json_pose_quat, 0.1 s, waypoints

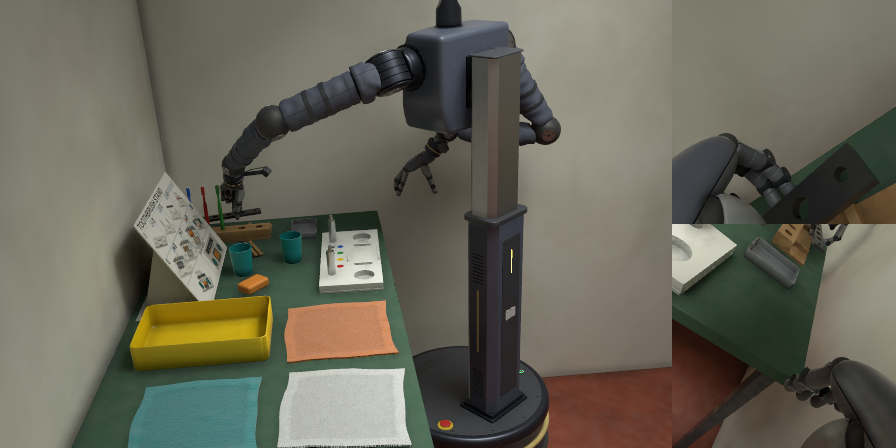R 249 -60 78, 0 0 -100, 71 70 0, 96, tips 15 -12 123, 21 106 124, 4 106 125, -13 107 122, -28 104 102. L 614 405 59, 7 11 -99, -84 53 0, 31, tips 15 -24 124, 23 -69 126, 6 -69 125, -10 -43 56, -22 -41 52. Base. Camera -1300 1572 906, 71 -59 -38, -66 -75 -7
{"right": {"position": [0.249, -0.060, 0.078], "rotation": [0.000, 0.384, 0.923, 0.000], "gripper": 0.096, "thumb": [0.015, -0.012, 0.123], "index": [0.021, 0.106, 0.124], "middle": [0.004, 0.106, 0.125], "ring": [-0.013, 0.107, 0.122], "little": [-0.028, 0.104, 0.102]}, "left": {"position": [0.614, 0.405, 0.059], "rotation": [0.057, -0.481, 0.874, 0.031], "gripper": 0.031, "thumb": [0.015, -0.024, 0.124], "index": [0.023, -0.069, 0.126], "middle": [0.006, -0.069, 0.125], "ring": [-0.010, -0.043, 0.056], "little": [-0.022, -0.041, 0.052]}, "base": [0.000, 0.000, 0.000]}

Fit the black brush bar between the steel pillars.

{"right": {"position": [0.249, -0.060, 0.079], "rotation": [0.000, 0.385, 0.923, 0.002]}, "left": {"position": [0.579, 0.367, 0.087], "rotation": [0.062, -0.478, 0.875, 0.034], "gripper": 0.016, "thumb": [0.017, -0.046, 0.118], "index": [0.023, -0.058, 0.122], "middle": [0.006, -0.058, 0.121], "little": [-0.021, -0.041, 0.052]}}
